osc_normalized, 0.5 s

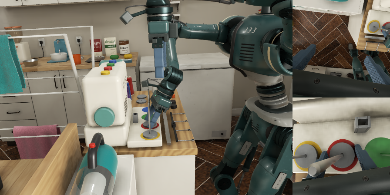R 509 34 48, 50 2 -87, 4 -100 0, 60. L 501 306 328, 0 0 -100, -25 -97 0, 110. Base. Camera 618 960 480, -10 -94 -33, -99 13 -5

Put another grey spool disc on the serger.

[-0.023, -0.001, 0.000, 0.000, 0.000, 0.000, -0.32, 0.000, 0.000, 0.000, 0.000, 0.000, 0.000, -1.00, 0.000, 0.000, 0.000]
